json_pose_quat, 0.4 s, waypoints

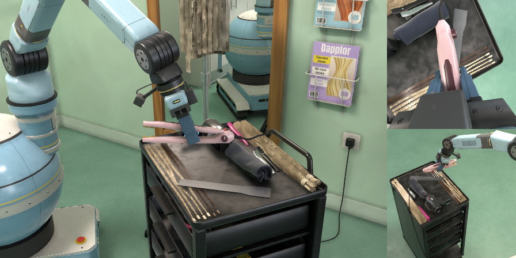R 636 -718 955, 32 -18 -93, -14 -98 14, 34. Camera 439 -1703 1450, 18 89 -43, 98 -21 -2
{"arm": {"position": [0.636, -0.718, 0.955], "rotation": [0.083, 0.981, -0.056, 0.169], "gripper": 0.034}}

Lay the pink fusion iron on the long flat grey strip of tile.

{"arm": {"position": [0.675, -0.811, 0.979], "rotation": [0.062, 0.958, -0.209, 0.187], "gripper": 0.000}}
